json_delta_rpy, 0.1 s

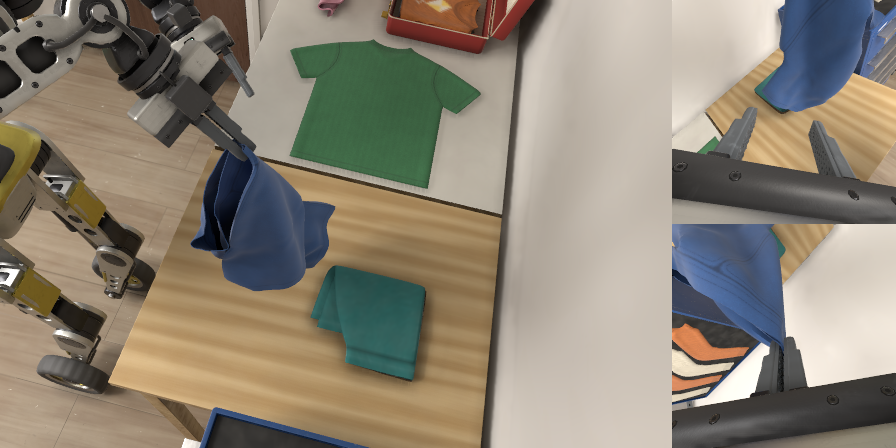R 562 -60 1306, 69 -2 -72, 41 84 37, 3. L 465 136 1149, 69 -48 -54, -72 -56 -42, 60. Base. Camera 729 -440 1836, -5 50 -86, 97 23 8

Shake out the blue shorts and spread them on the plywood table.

{"right": {"position": {"x": 4.7, "y": 3.7, "z": 3.3}, "rotation": {"roll": -2.1, "pitch": -1.4, "yaw": 2.5}, "grip": 0.00}, "left": {"position": {"x": -1.4, "y": 1.3, "z": -5.7}, "rotation": {"roll": -3.0, "pitch": -1.1, "yaw": -0.5}}}
